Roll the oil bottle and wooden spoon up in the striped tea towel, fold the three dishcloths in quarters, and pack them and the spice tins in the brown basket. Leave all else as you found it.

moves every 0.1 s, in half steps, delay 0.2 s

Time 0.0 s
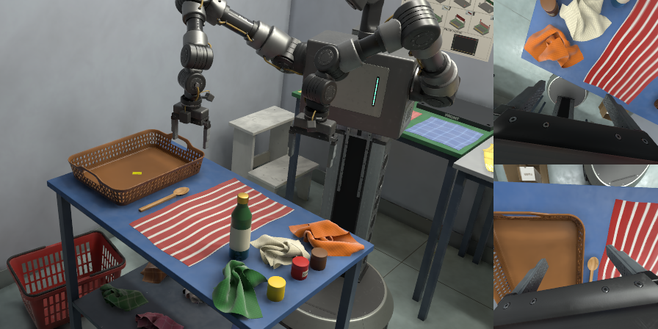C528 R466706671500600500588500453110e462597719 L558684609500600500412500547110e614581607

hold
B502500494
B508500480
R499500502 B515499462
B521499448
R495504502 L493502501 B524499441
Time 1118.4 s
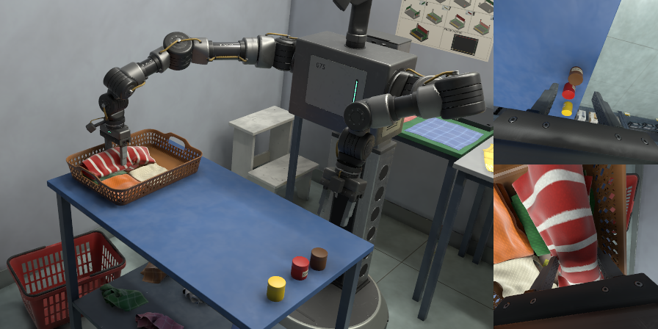C528 R402731679500600500425500566068e450640712 L570704563482597481573500431065e630607552

R500486500
R500484500
R500484500
R499484502
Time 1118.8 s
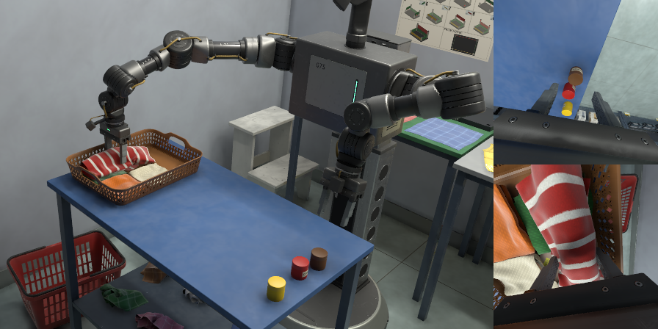C528 R402729679500600500425500566067e450639712 L570704563482597481573500431065e630607552

R501486503
R500486500
R500484500
R502476501
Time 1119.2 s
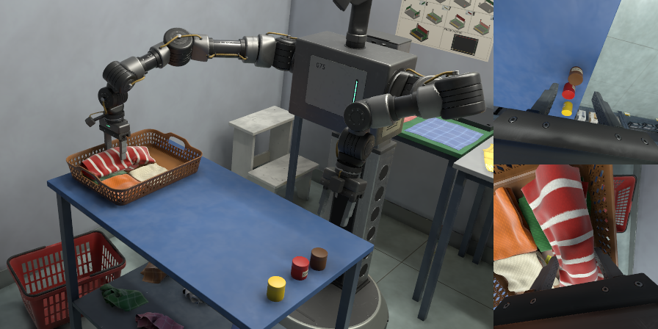C528 R401726679500600500425500566067e450636713 L570704563482597481573500431065e630607552

R504468502
R504464502
R504466502
R504466502
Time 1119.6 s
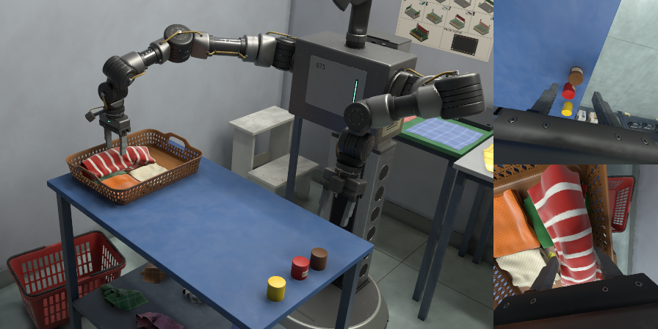C528 R402721680500600500425500566067e450633714 L570704563482597481573500431065e630607552

R504466502
R504464502
R504466502
R502478501
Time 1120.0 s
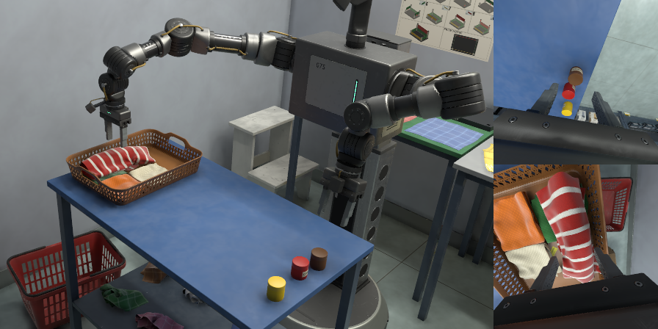C528 R402713680500600500425500566067e450629716 L570704563482597481573500431065e630607552

hold
hold
hold
hold
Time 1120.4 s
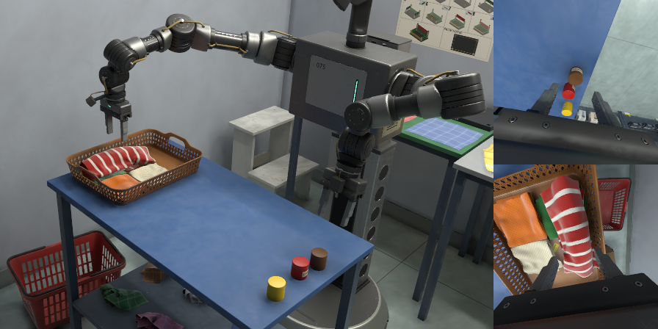C528 R403709680500600500425500566067e451626716 L570704563482597481573500431065e630607552

hold
R521482507500504500500 L497510494505500496497
R540466515500510500500 L492520489509500491500
R547458518500512500500e504460564 L491522488509500491500
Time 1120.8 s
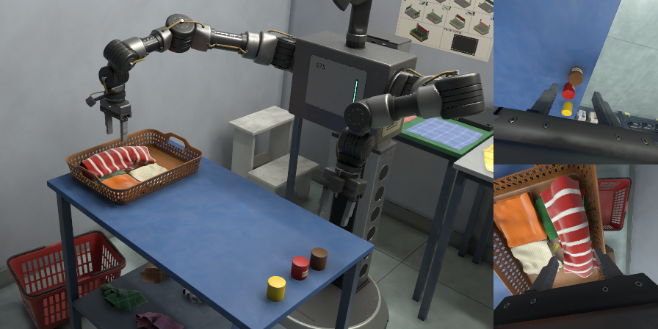C528 R403708680500600500425500566067e451626716 L570705563482597482573500431065e630607552

R547458518500510500500e507458554 L491520488509500491500e485524494
R549458519500510500500e509458550 L491522486509500491500e483534493
R549462519501510498500e511466547 L491524486509500491500e483530493
R550470518501510498500e509478543 L491520491508500493500e484520496
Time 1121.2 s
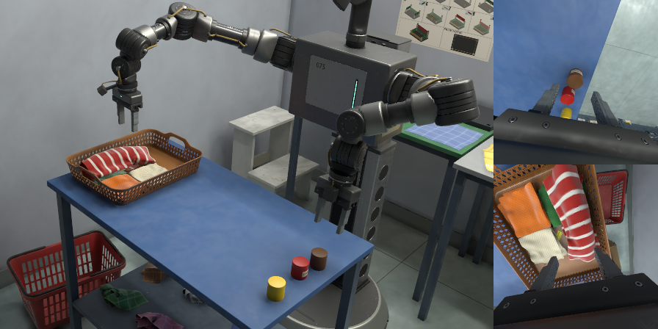C528 R413700684499600500431499572067e451618729 L568709560489599489573500431062e627611551

R551480516501510498500e510482541 L494516494505500496500
R553486515500510500500e510482537 L496516498503500495500
R553486515500510500500e509486534 L497516496503500495500
R551486514499508497500e509490534 L497518496504500497500
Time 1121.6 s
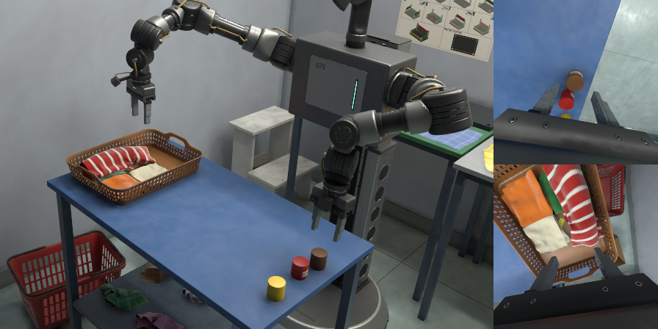C528 R424694688499600500436499577067e453613738 L567714558494600494573500431062e624616550

R551486514499508497500e509490530 L497518496504500497500
R553486515501510498500e512484529 L496516495504500497500
R553486515501510498500e511486526 L496516495504500497500
R551486514500508500500e509492525 L497518496505500496500
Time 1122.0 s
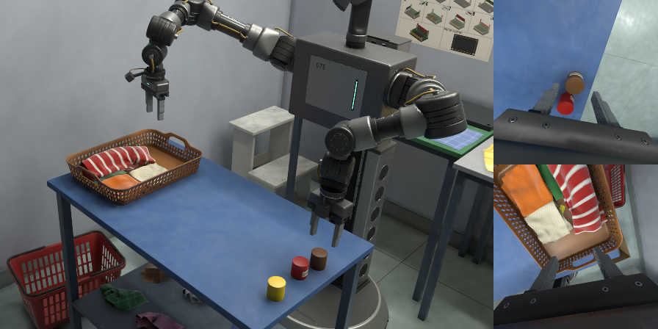C528 R435691691499600500442500581067e455610746 L566718558497600497573500431062e621619550

R547488514500508500500 L497516496505500496500
R529492509
R512496504501502498500 L498502499
hold
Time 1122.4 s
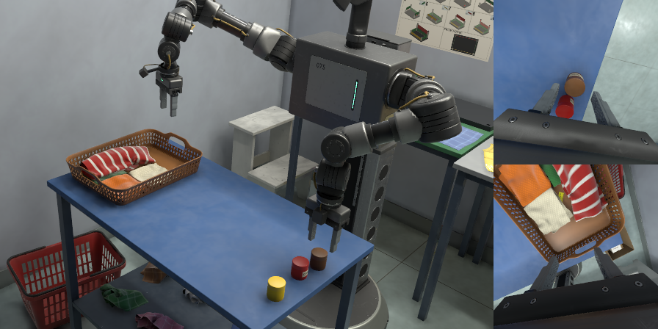C528 R446688694499600500447500585067e457608752 L565721557500600500573500431062e618621550

hold
hold
hold
R500500500 L502514501
L502528501
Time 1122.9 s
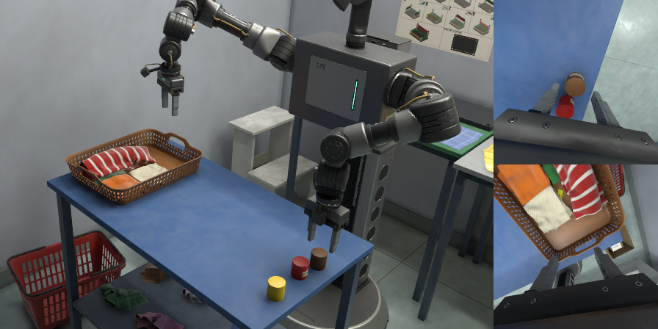C528 R446688694500600500448500585067e458608752 L565721557500600500573500431062e618621550

L501534498
L499532497
L500532500
R500500500 L500528500
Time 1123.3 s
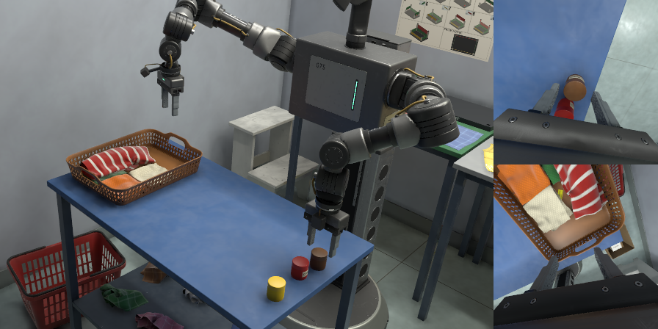C528 R446688694500600500448500585067e458608752 L565726557500600500573500431062e617625549

L502518501
hold
hold
hold
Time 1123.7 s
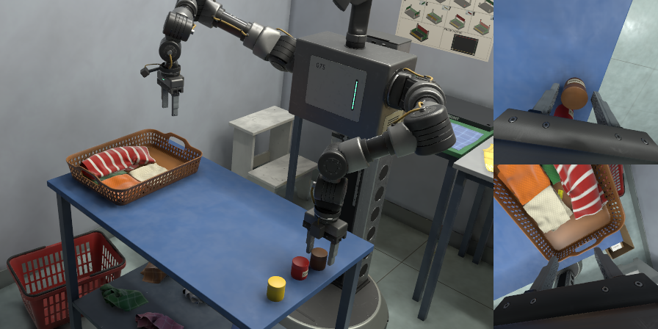C528 R446688694500600500448500585067e458608752 L565732557500600500573500431062e616629549

hold
L500500500500500500494
hold
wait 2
L500500500500500500494
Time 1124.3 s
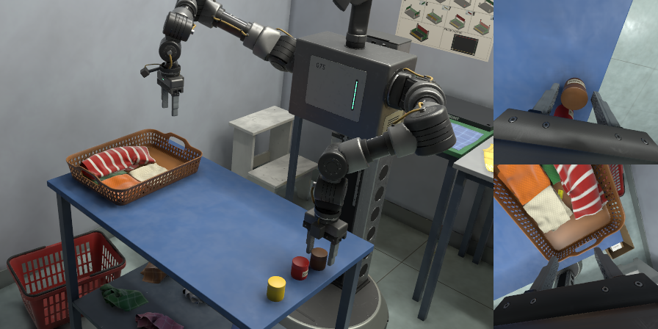C528 R446688694500600500448500585067e458608752 L565732557500600500573500431056e616629549

hold
L500500500500500500494
hold
L500500500500500500494
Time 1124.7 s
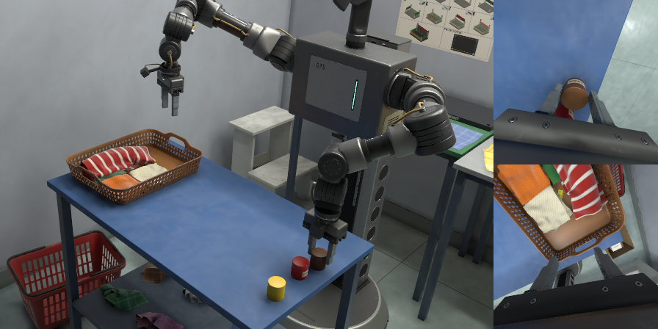C528 R446688694500600500448500585067e458608752 L565732557500600500573500431045e616629549

hold
L500500500500500500494
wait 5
L502478501
L501456503
L501448503
